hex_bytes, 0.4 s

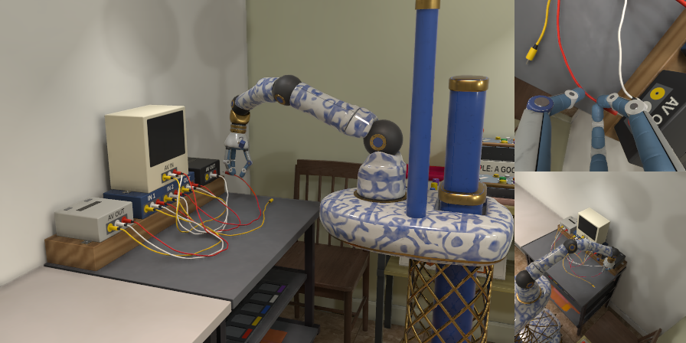R -100 502 1960, -14 98 -13, -95 -10 28, 16, tips 0 -34 147, 7 -1 143, -7 -1 143. Base. Camera 608, 0 25 97, 100 2 0

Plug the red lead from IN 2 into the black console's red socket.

7D58C68908077FE7F2E88800800800800800800800800800800800800
